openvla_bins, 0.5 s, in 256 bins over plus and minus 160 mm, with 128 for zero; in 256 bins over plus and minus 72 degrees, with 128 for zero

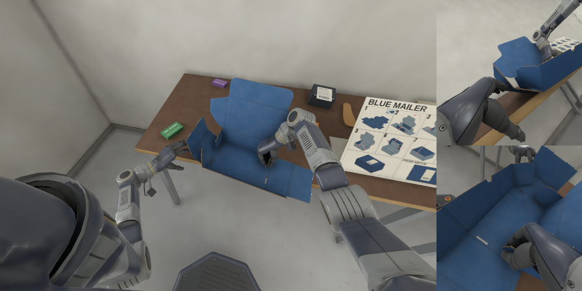R 210 79 754, 20 78 59, -93 -4 37, 0, tips 20 39 123, 20 52 125, 4 48 123, -12 44 120, -28 49 109. L -138 54 773, 67 4 74, -42 84 34, 96, tips 15 12 123, 22 -96 127, 4 -106 125, -12 -107 122, -28 -104 102. Base. Camera 1437, 0 -62 -78

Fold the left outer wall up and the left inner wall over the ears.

128 128 128 131 129 128 0 130 135 122 128 123 125 128 126 126 128 127 127 128 128 128 131 124 119 124 132 129 254 128 128 128 128 125 127 128 128 128 128 128 128 128 128 128 128 128 128
